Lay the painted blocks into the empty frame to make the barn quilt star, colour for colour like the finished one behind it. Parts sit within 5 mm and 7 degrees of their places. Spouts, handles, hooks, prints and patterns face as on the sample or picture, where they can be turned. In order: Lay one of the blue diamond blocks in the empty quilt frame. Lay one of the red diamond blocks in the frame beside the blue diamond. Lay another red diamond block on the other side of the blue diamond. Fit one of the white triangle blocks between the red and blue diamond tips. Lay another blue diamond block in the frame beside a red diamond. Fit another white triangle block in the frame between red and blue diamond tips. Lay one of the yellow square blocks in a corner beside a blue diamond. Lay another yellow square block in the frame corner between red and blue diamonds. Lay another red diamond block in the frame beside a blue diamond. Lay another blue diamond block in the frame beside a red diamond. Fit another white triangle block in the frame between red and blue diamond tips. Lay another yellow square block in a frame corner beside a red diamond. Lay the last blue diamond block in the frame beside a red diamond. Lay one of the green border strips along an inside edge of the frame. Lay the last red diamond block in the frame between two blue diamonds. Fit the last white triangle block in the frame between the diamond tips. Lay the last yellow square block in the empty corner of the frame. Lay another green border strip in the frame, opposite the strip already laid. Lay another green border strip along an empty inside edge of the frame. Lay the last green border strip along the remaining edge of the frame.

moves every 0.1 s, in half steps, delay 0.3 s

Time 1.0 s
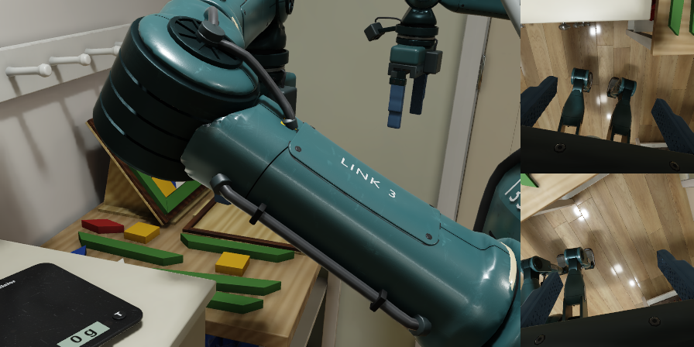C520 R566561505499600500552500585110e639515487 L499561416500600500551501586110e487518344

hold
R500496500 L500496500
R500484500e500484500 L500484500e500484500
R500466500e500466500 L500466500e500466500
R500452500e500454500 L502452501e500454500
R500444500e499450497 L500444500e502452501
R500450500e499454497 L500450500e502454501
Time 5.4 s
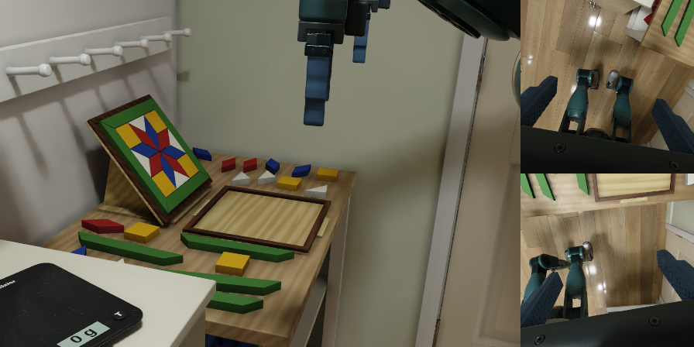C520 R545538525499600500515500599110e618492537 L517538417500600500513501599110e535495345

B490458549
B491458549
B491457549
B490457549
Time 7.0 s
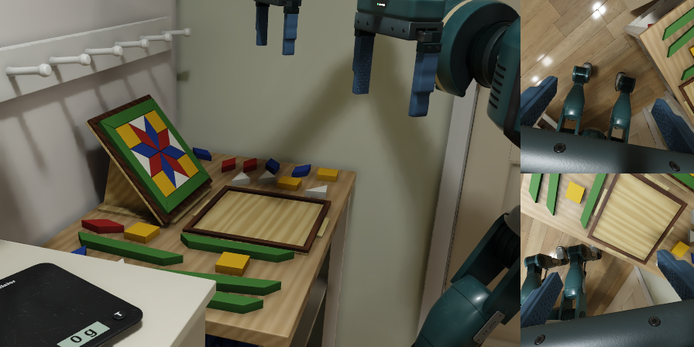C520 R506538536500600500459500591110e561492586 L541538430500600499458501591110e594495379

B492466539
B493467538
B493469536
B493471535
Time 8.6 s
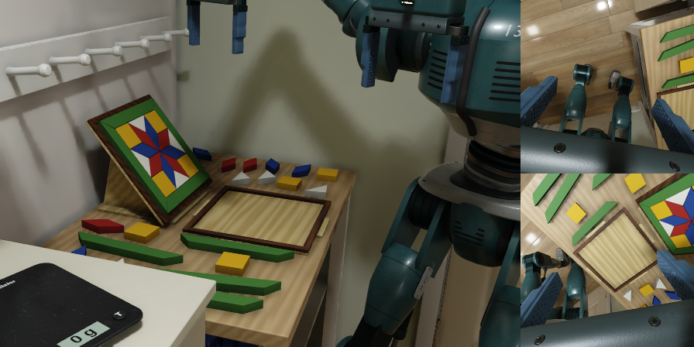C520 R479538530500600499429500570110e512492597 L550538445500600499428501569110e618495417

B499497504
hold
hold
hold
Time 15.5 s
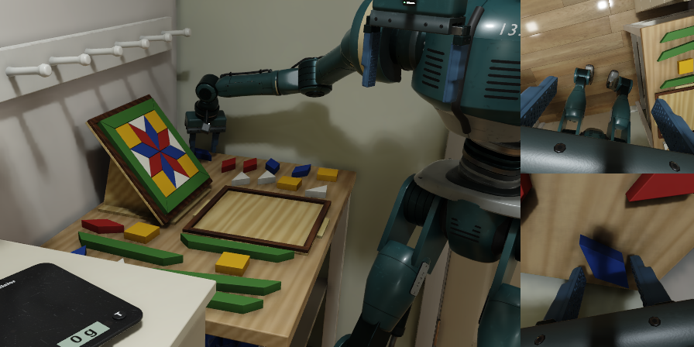C520 R464635668491594533404501471053e537567624 L551538446500600499425501567110e620494421

hold
hold
R500500500500500500481
hold
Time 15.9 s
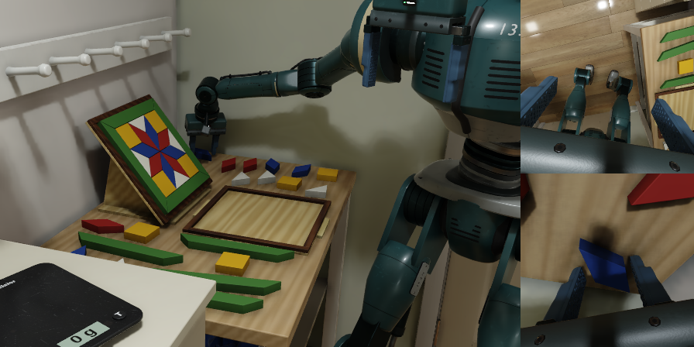C520 R464636668491594533404501471053e537568624 L551538446500600499425501567110e620494421

hold
hold
hold
hold
R498492499
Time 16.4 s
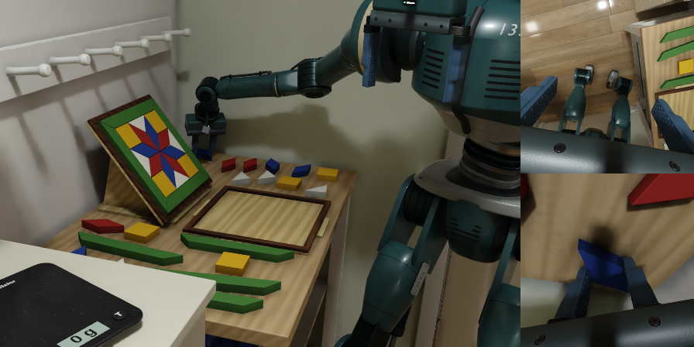C520 R464636668491594533404501471037e537568624 L551538446500600499425501567110e620494421

R500478500
R504466495
R511464487
R524470468500498500500
R541478440500496500500e566528503
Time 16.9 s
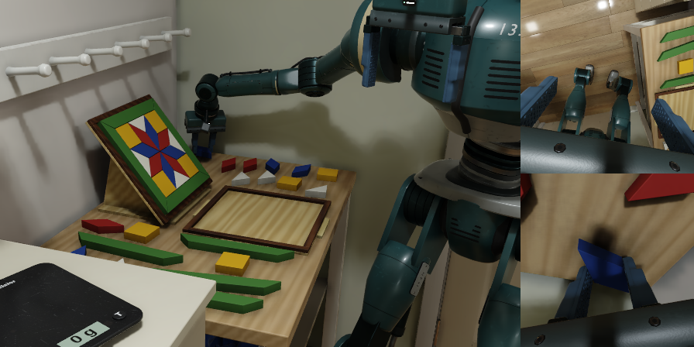C520 R464633668491594533404501471037e537567624 L551538446500600499425501567110e620494421

R557484414500494500500e582540496
R564488397500494500500e583526498
R563492388498492499500e573508502
R560494383498492499500
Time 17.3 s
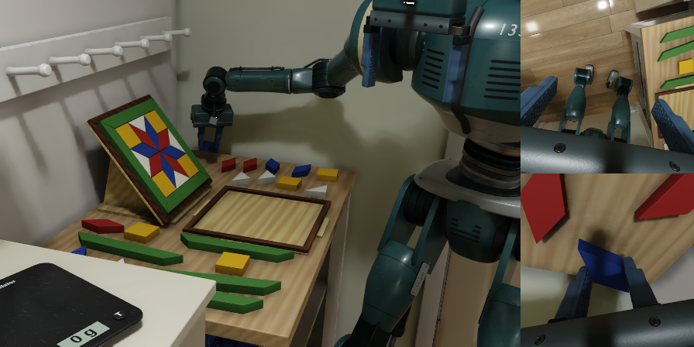C520 R470628659490594533405501469037e547568627 L551538446500600499425501567110e620495421

R555496379498494499500
R552498378499494497500
R546500376499492497500
R538502374498492499500
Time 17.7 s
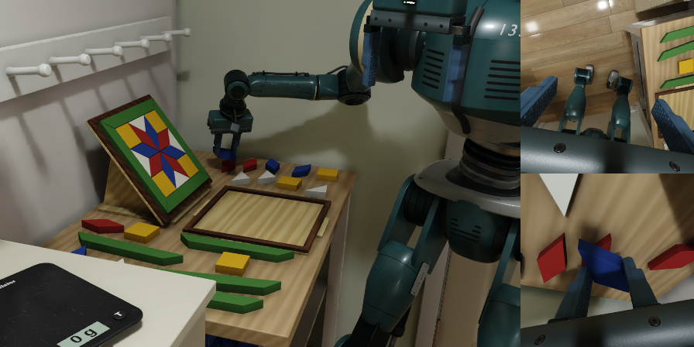C520 R483625636488594533407500464037e563572626 L551538446500600499425501567110e620495421

R533504372498494499500e490530480
R526506372498494499500e474536477
R522506372498494499500e460536474
R516506372498492499500e445538469
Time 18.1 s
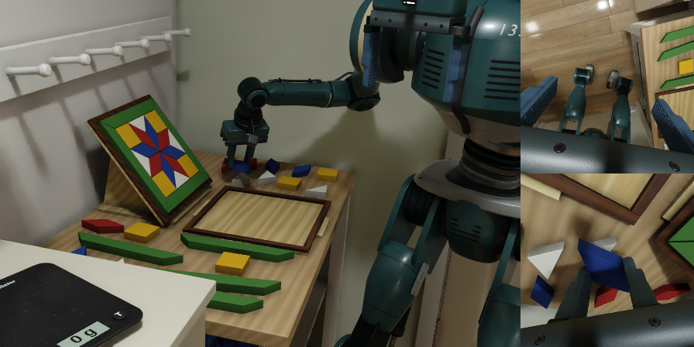C520 R492625610486594532409500459037e568575624 L551538446500600499425501567110e620495421

R511508381498492499500
R505512396498494499500
R503512423
R500510456500498500500
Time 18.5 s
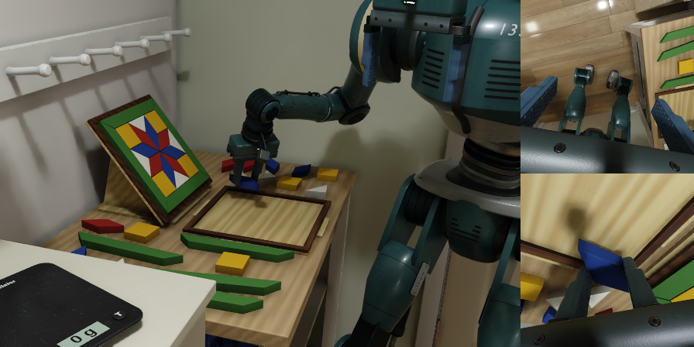C520 R496626584485594531411500455037e560583619 L551538446500600499425501567110e620494421

R501508479
hold
hold
hold
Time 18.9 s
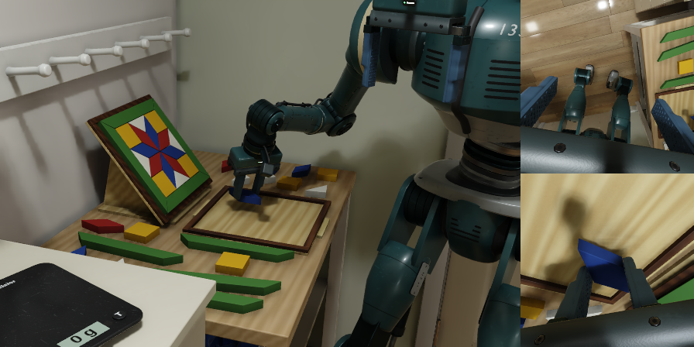C520 R496628570484594531412501453037e550589612 L551538446500600499425501567110e620494421

R502504501
R502508501499500497500
R502514501
R500518500
R500522500
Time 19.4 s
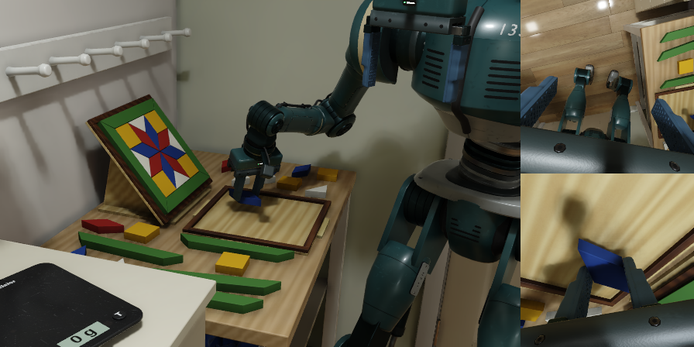C520 R496629569484594531412500453037e550589612 L551538446500600499425501567110e620495421

R500522500
R500516500
R500510500
hold
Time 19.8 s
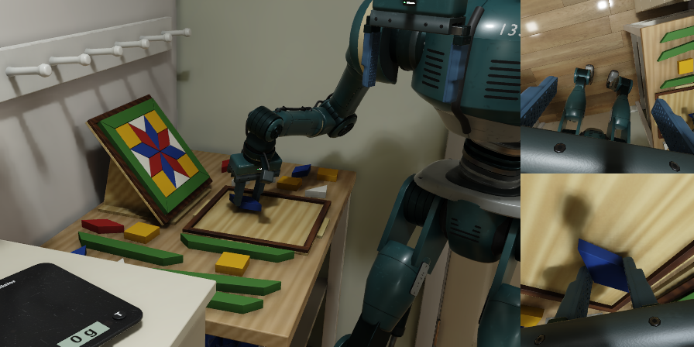C520 R497633569485594530412501453037e551589611 L551538446500600499425501567110e620495421

hold
R500500500500500500516
hold
hold
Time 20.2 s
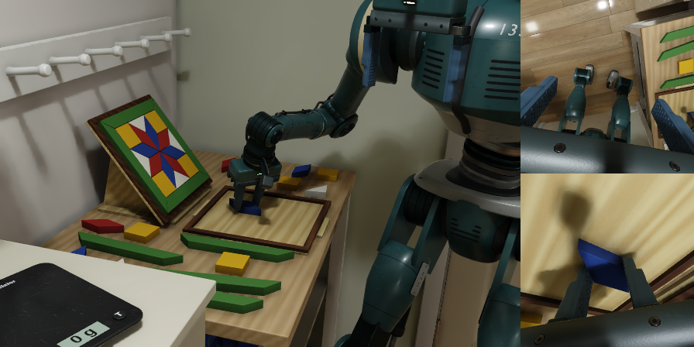C520 R497635569485594530412501453037e551589611 L551538446500600499425501567110e620495421

hold
hold
R500494500
R501488503
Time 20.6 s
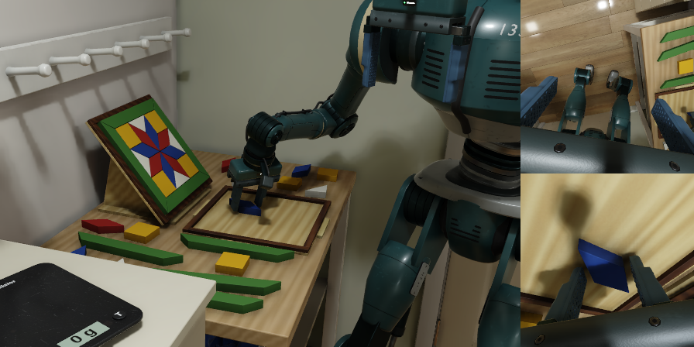C520 R497635569485594531412501453053e551589611 L551538446500600499425501567110e620495421

R501480509498502499500
R504476525498508499500
R507476559494520498500e540488518
R507482593491530495500e561486520
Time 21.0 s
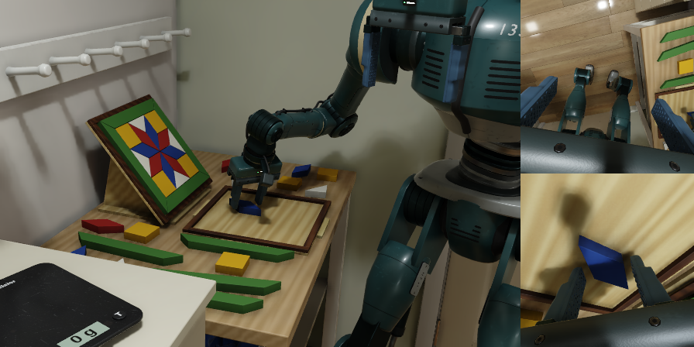C520 R497633570485594530412501453053e551589612 L551538446500600499425501567110e620495421

R500486618489538496500
R491490628489542496500
R477492631488544498500
R461494628488544498500
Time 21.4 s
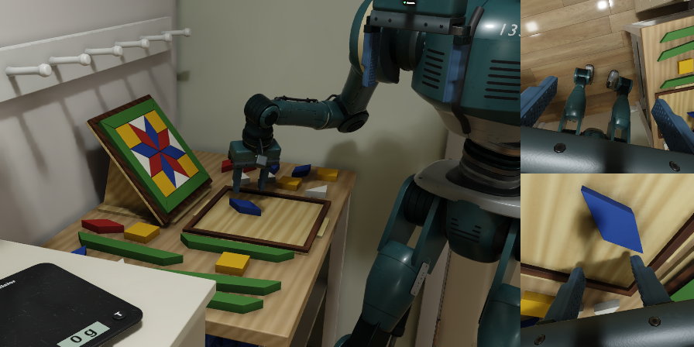C520 R498629584492596527405501468053e559587615 L551538446500600500425501567110e620495421

R445496621487544500500
R427498610489544502500
R412500599489544502500
R398502588488544504500
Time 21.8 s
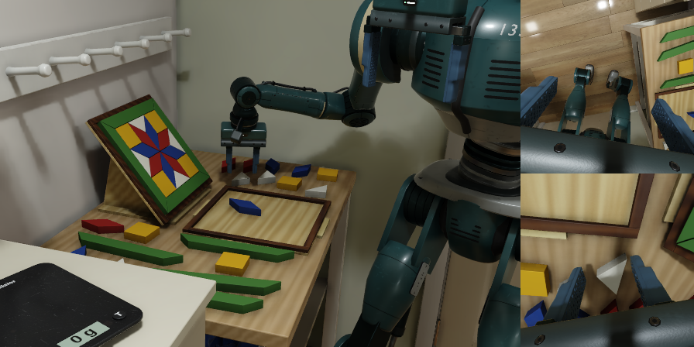C520 R492627611501598519400501499053e565584618 L551538446500600500425501567110e620495421

R390504575490544505500
R387506561490542505500
R393508548492536506500
R403510537494532506500
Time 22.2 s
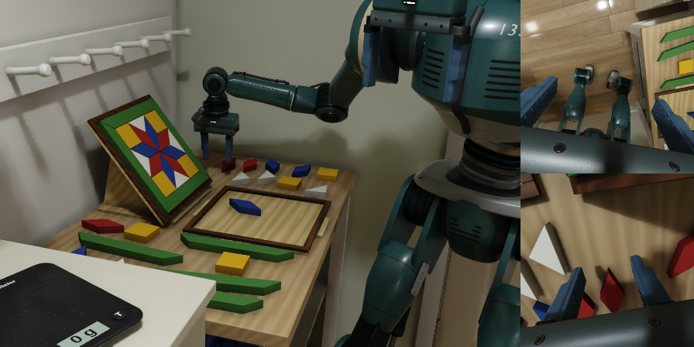C520 R474628631504600508405501531053e549582618 L551538446500600499425501567110e620495421

R431508523496522505500
R458506513499512504500
R481504506
R493500502502502501500
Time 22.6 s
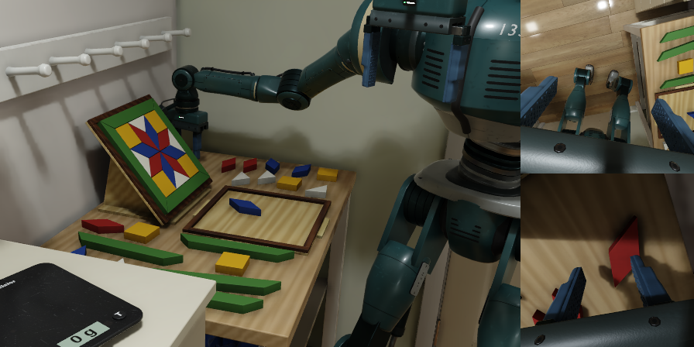C520 R454630640502600500416502554053e525573614 L551538446500600499425501567110e620495421

hold
hold
R500510500
R498518499
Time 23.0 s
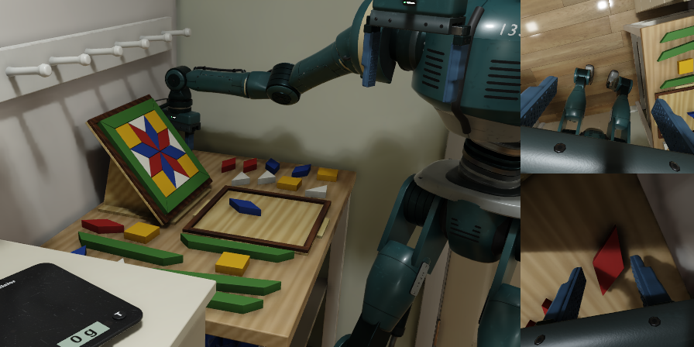C520 R450631641501600499418501557053e518570612 L551538446500600499425501567110e620495421

R498524499
R500524500
R500518500
R500512500
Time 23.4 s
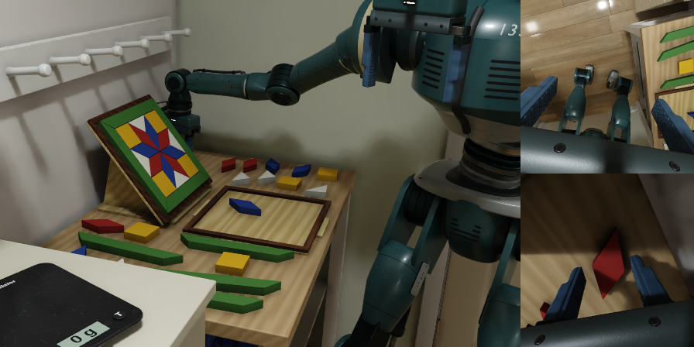C520 R450633641501600500418501557053e518570611 L551538446500600499425501567110e620495421

hold
R500502500
hold
hold
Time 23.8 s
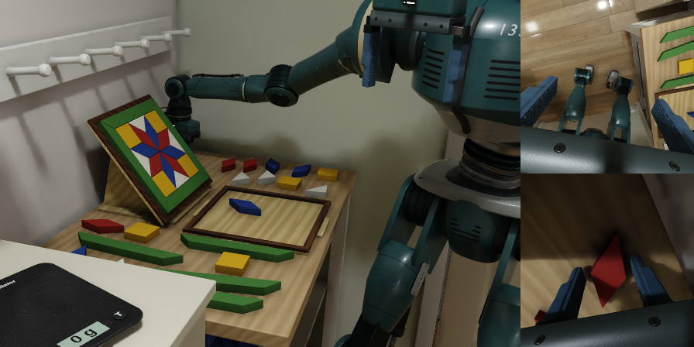C520 R450637641501600500418501557053e517571610 L551538446500600499425501567110e620495421

R500500500500500500481
hold
hold
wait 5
R500492500
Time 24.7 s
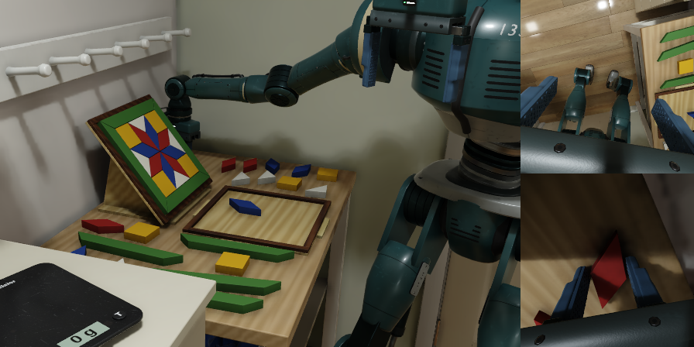C520 R450637641501600500418501557039e517571610 L551538446500600499425501567110e620495421

R500478500
R506468500
R518464498
R541470491
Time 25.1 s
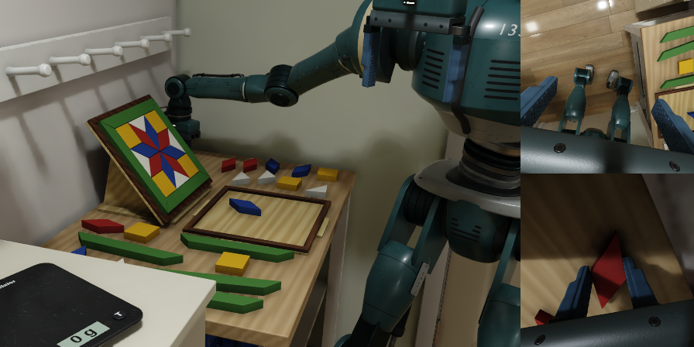C520 R450636641501600500418501557037e517571610 L551538446500600499425501567110e620495421

R573478483
R603486476
R623488468e625562504
R632492454e631548500
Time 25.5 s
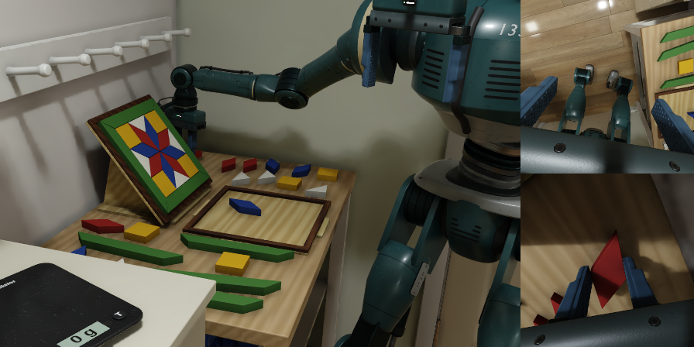C520 R456629640501600500418501557037e524573614 L551538446500600499425501567110e620495421

R629494438499504497500e637516513
R620496420499508497500e628502507
R605498402498514499500e611500497
R585500385498518499500e584508482
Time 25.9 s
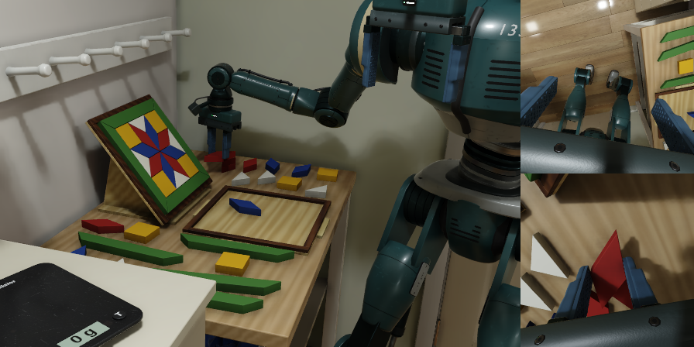C520 R481626632500600500418500557037e549584616 L551538446500600500425501567110e620495421

R559502370496524499500e549508485
R530502360496526499500e511504493
R506504356496526499500e470502502
R485506356498526499500e430498512
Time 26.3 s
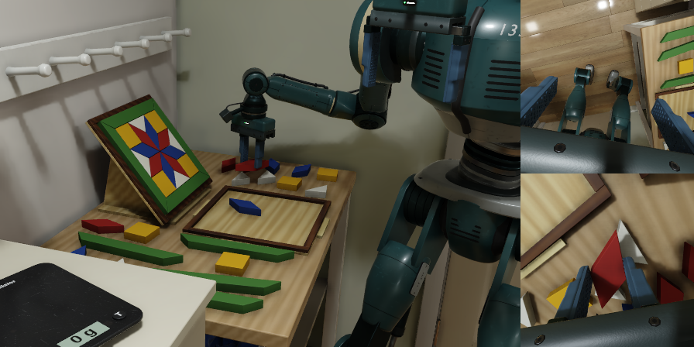C520 R501625612500600501425499566037e573585616 L551538446500600499425501567110e620495421

R468508358498528499500e394488521
R460508368498526499500e372480516
R457512389498522499500e378484499
R462512413498518499500e398488489
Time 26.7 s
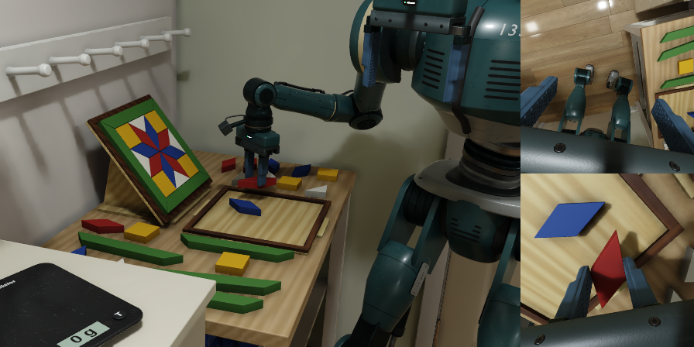C520 R501626582500600501439499579037e569585616 L551538446500600499425501567110e620495421

R474510447e439494488
R486508474497506501500e472500490
hold
R497502497
